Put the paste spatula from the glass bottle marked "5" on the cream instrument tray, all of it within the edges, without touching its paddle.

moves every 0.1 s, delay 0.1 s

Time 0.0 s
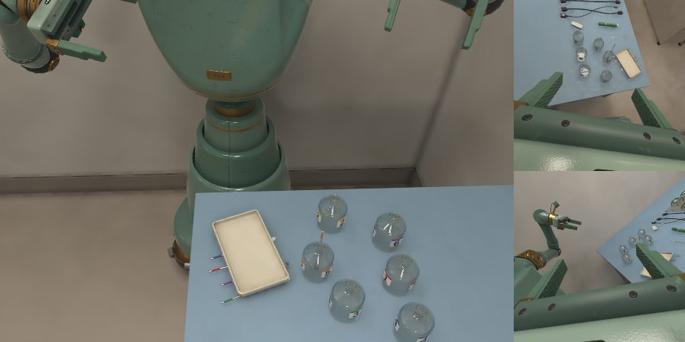C548 R448602416594507467467536413110e378654477 L570604407471573438407494536110e619619475

hold
L497501497499500500500
L494504492497501501500
L487510484495503502500
L480516475493504503500
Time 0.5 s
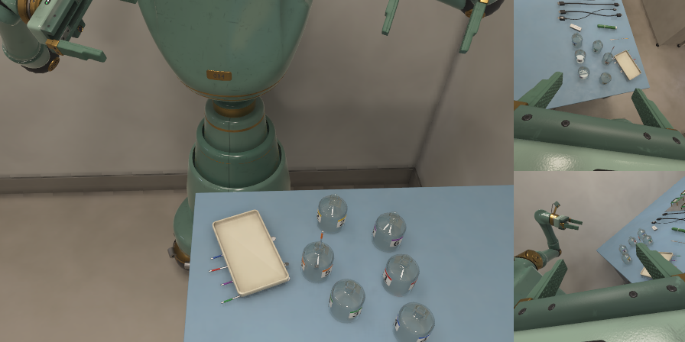C548 R448602416594507467467536413110e378654477 L568605405470571436407494537110e619619475

L475521468492504503500
L473522465492504503500
L473524465493505502500
R500499501 L473525466495505501500e496502484
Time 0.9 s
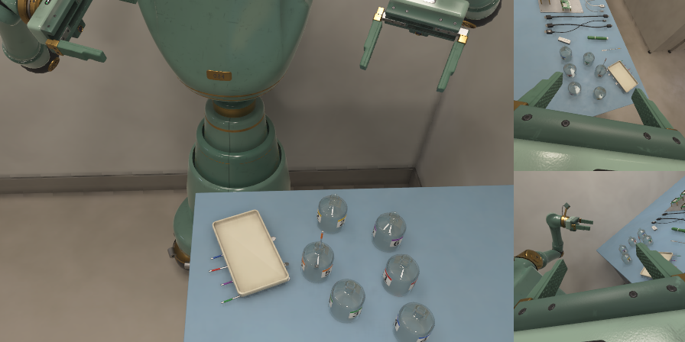C548 R448602416594507467467536413110e378654477 L558614392464563431410495543110e617623472

L473526466496505501500
L473527466497505500500
L474528467499504499500e488507471
L476529469501504498500e481517467
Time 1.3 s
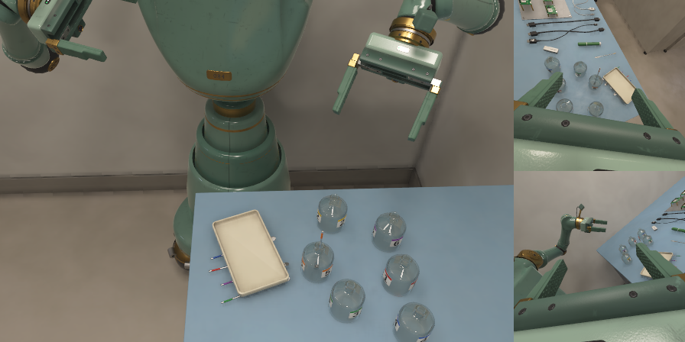C548 R448602416594507467467536413110e378653477 L547626378460561432413497549110e615622464

L476532470503505496500
L477536472505506495500
L480536476507506494500
L485534482508505493500
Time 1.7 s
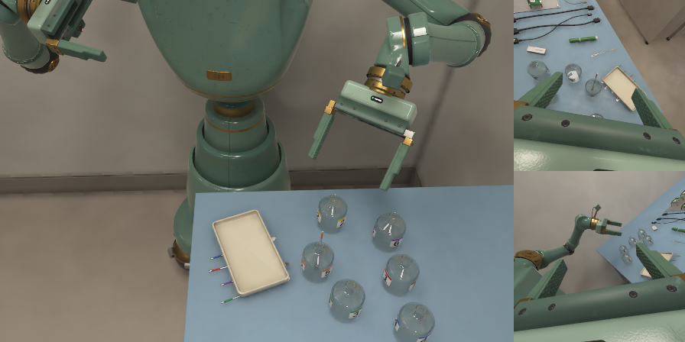C548 R448602416594507467467536413110e378654477 L537640366459567439417499555110e606629451

L490527488507504494500
L495517494505502496500
L498508498503501498500
hold
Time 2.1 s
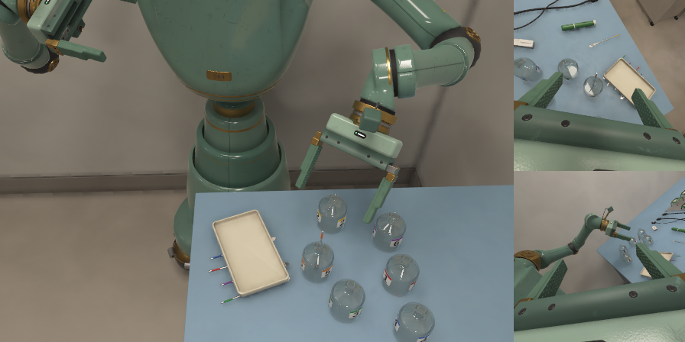C548 R448602416594507467467536413110e378654477 L533650361461575447419500559110e599632443

hold
L500500500500500500460
L499505497501500500460
L498511494502500500460
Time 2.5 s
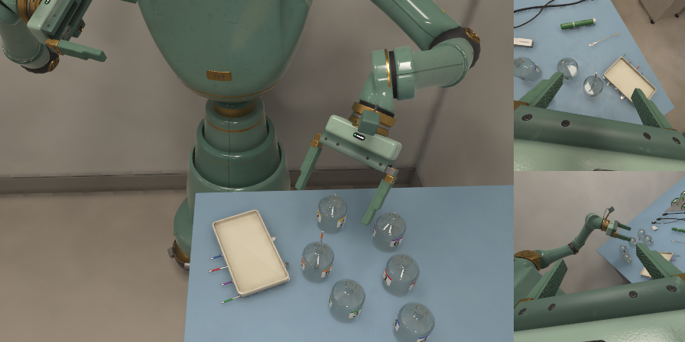C548 R448602416594507467467536413110e378654477 L533651361461576448419500559093e599632442

L496518490503499499460
L495522488504499499460
L495524490504500499482
L496521492
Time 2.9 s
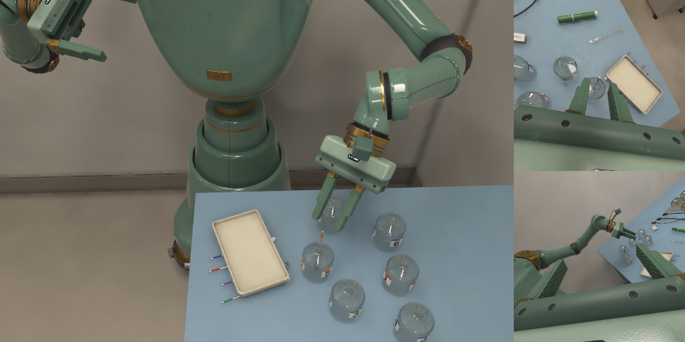C548 R448602416594507467467536413110e378654477 L531659356462579451419498559022e595634439

L497515495
L498509498
hold
L500501500
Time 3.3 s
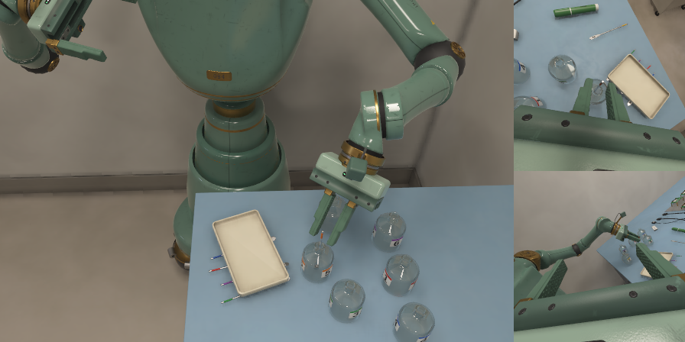C548 R448602416594507467467536413110e378654477 L530665355463579452419498559022e592636438

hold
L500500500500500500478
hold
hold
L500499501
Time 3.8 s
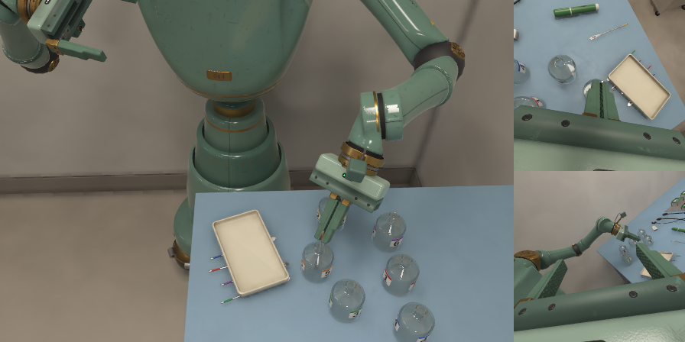C548 R448602416594507467467536413110e378654477 L530665354463579452419498559001e592637438

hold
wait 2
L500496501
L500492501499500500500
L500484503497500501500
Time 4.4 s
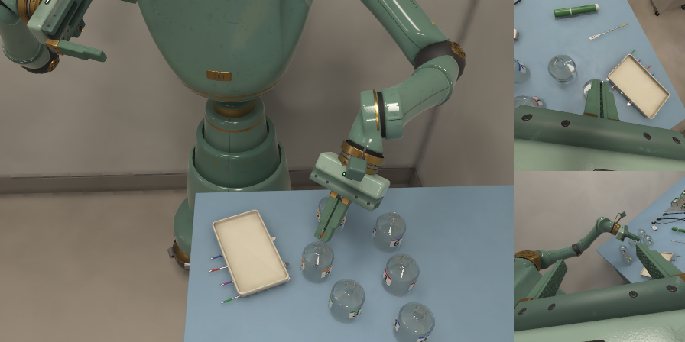C548 R448602416594507467467536413110e378654477 L530664355463579452419498559001e592636438

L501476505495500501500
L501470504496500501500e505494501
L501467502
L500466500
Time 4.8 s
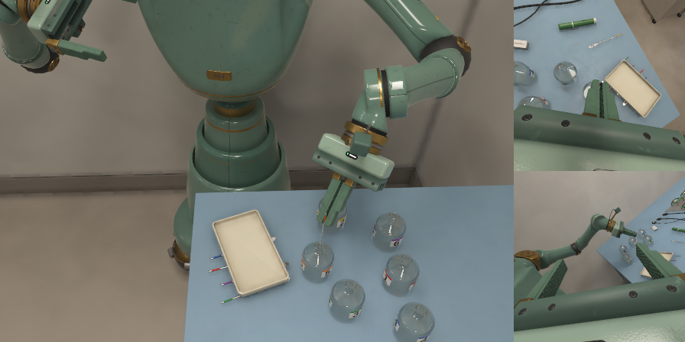C548 R448602416594507467467535413110e378654477 L530654356462576448419500559002e594634439

L500468500
L500474501
L500482501
L500491500
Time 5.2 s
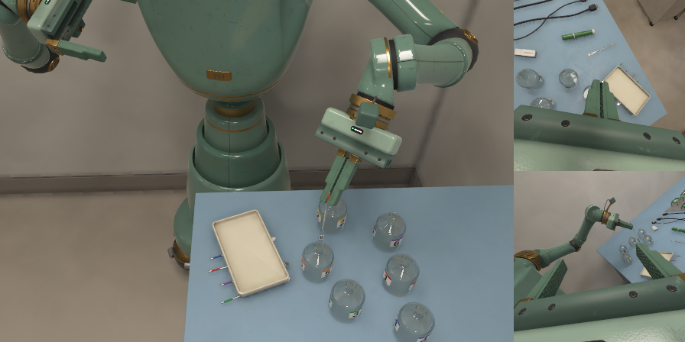C548 R448602416594507467467536413110e378654477 L531642356462576448419500559001e595629436

hold
hold
L500500501499500500500
hold
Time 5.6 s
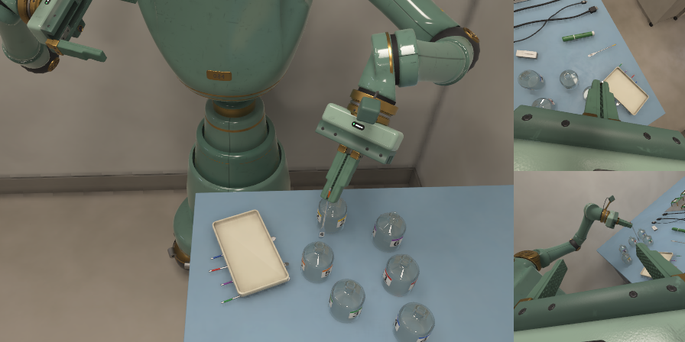C548 R448602416594507467467536413110e378654477 L530640356462576448419500559001e595628435

hold
L499495501500503497500
L497490502500506492500
L493484505501512485500
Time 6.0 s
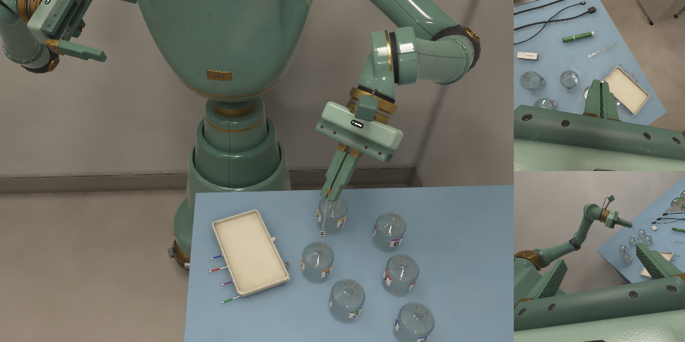C548 R448602416594507467467536413110e378654477 L530639356462577448421502561001e595627435

L489480508501517480500
L484481510501521476500
L481486512501523473500
L478494513501523472500
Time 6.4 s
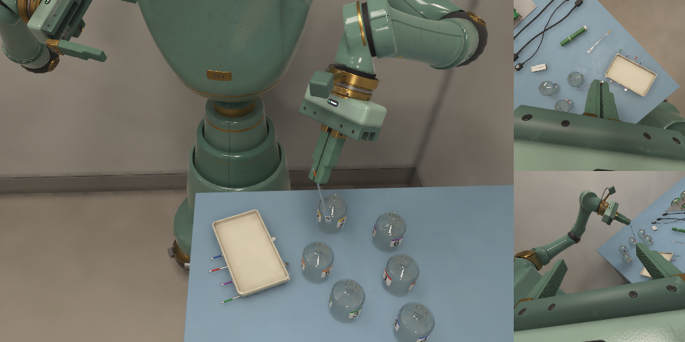C548 R448602416594507467467536413110e378654477 L525632359476587457443523579001e591615426

L476501513501523472500e476461478
L474509514501523472500e473461480
L474515514501523472500e469464482
L474523514501524472500e465470484
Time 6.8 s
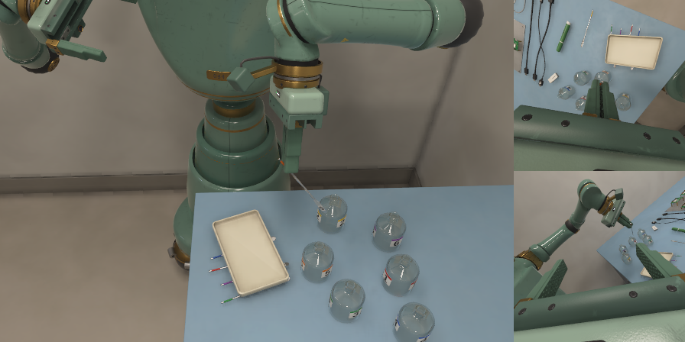C548 R448602416594507467467536413110e378654477 L515634365499592462485538591002e581600417

L474529514502524472500e459472485
L474536513501523473500e452478486
L476540512501522474500e450484489
L479543510501522475500e447495491
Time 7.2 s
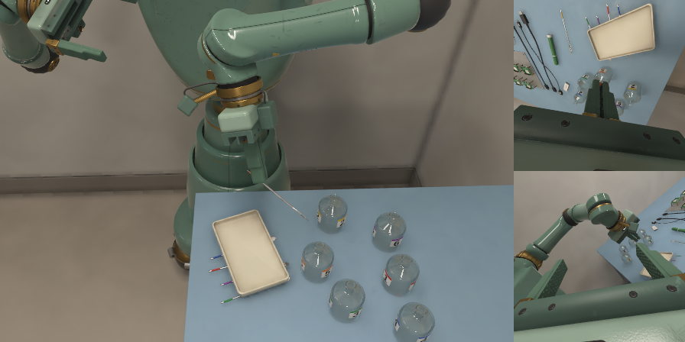C548 R448602416594507467467536413110e378654477 L504647370523588459531534589002e564588411

L482544509501520476500e446501494
L485546507501519477500e448510497
L488546506501519479500e453517500
L491543505501517482500e461522502
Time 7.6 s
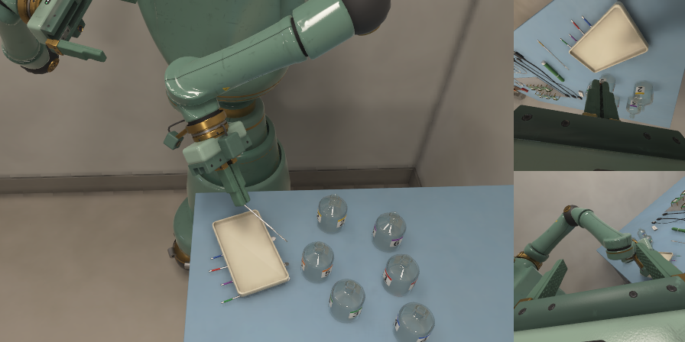C548 R448602416594507467467536413110e378654477 L497666373540577451564516576002e541588408

L493538504501514485500e469524503
L496527502500510489500
L498517501500506494500
L499507501
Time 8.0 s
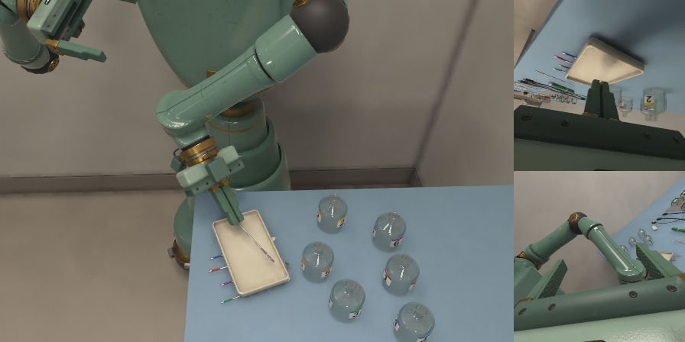C548 R448602416594507467467536413110e378654477 L495679373545569443578501563002e527597410

hold
L500500501500500500500
hold
hold
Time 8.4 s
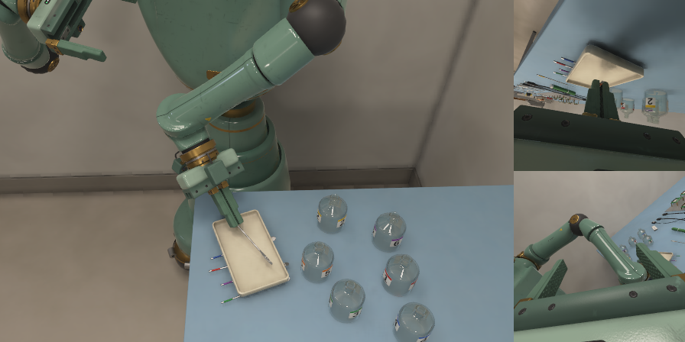C548 R448602416594507467467536413110e378654477 L495681374545569443579500562002e526598410

L501501498
L501504496
L501508496499499500500
L500510497
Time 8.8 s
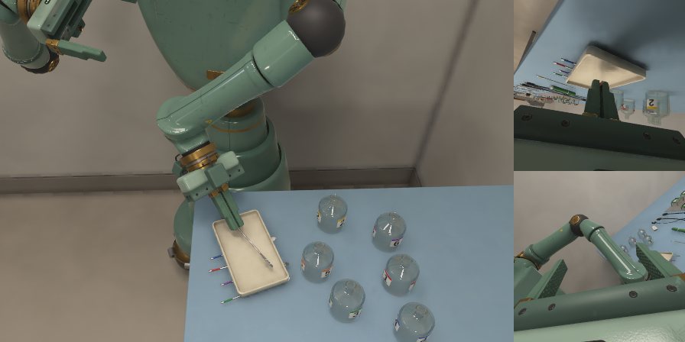C548 R448602416594507467467536413110e378654477 L495682373545569443579500562002e526599410

L500510498
L500508499
L500506500
L500503501
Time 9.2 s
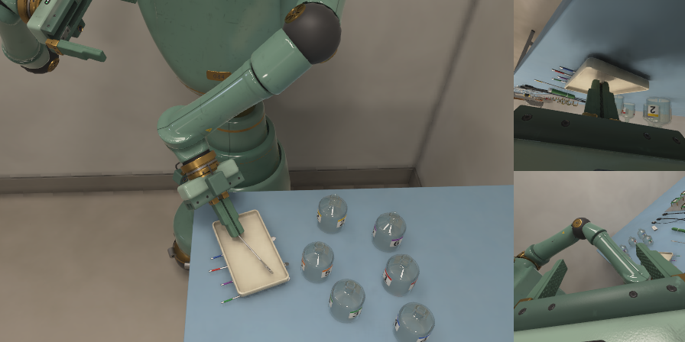C548 R448602416594507467467536413110e378654477 L495686372546568443578500562002e525603410

L500501501
hold
hold
hold
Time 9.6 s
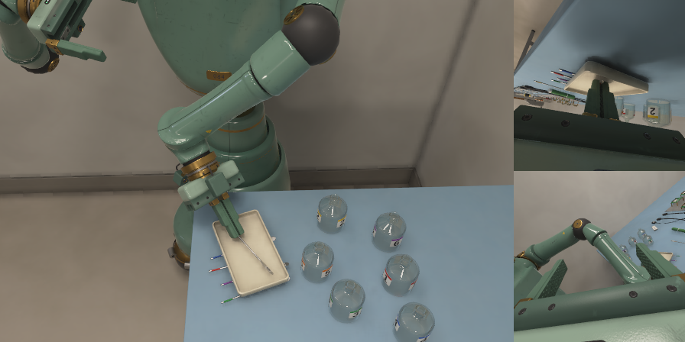C548 R448602416594507467467536413110e378654477 L495687372546568442578500562002e525603411

L500500500500500500512
hold
hold
hold
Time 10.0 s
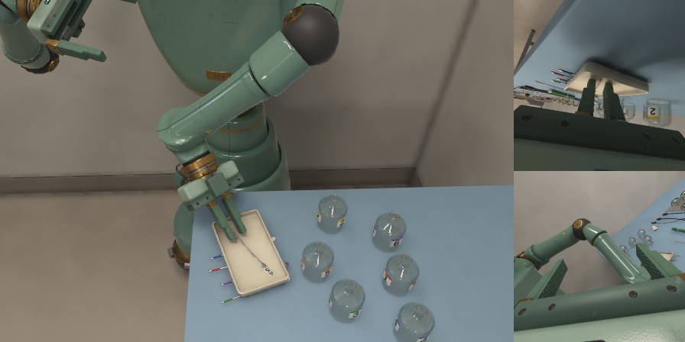C548 R448602416594507467467536413110e378654477 L495687372546567442578500562014e525604411

L500496501
L500490501
L500481501500500500512
L500470502
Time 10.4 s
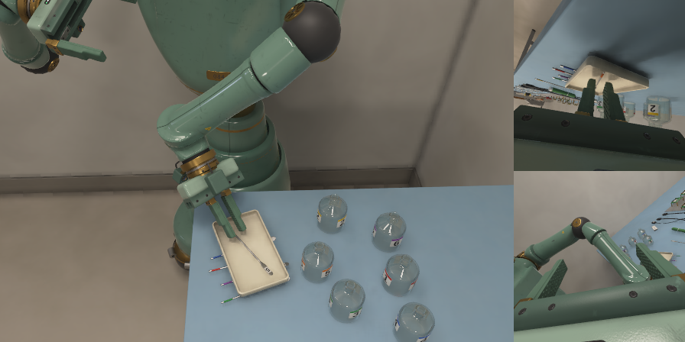C548 R448602416594507467467536413110e378654477 L495684372546568442578500562015e525602410

L499462502500500500540
L497460504500500500540
L497466504500500500519
L498476504
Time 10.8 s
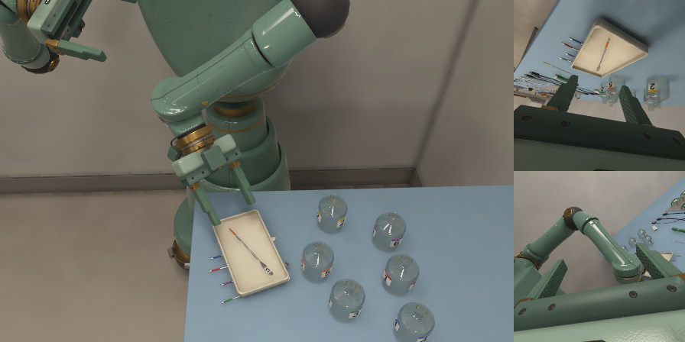C548 R448602416594507467467536413110e378654477 L494669373545568442579501562066e527591410

L499486502
hold
L500498500
hold
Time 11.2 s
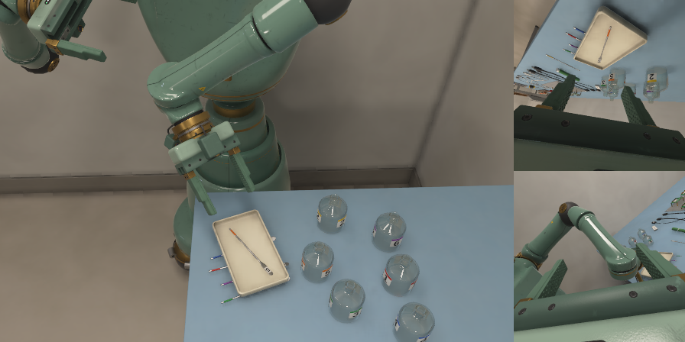C548 R448602416594507467467536413110e378654477 L493664374545568442578501562073e527585411

hold
hold
hold
hold
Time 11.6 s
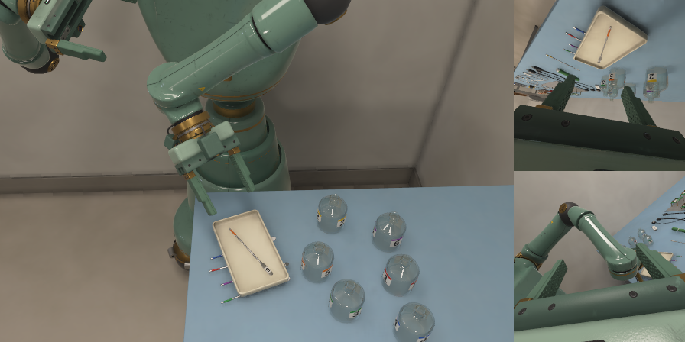C548 R448602416594507467467536413110e378654477 L493664374545568442578501562073e527585411

hold
hold
hold
hold
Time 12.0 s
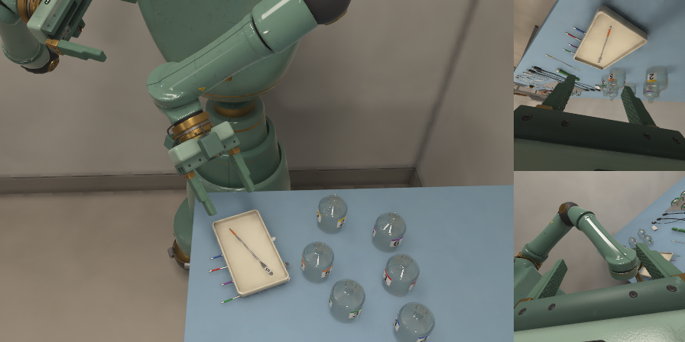C548 R448602416594507467467536413110e378654477 L493664374545568442578501562073e527585411

done
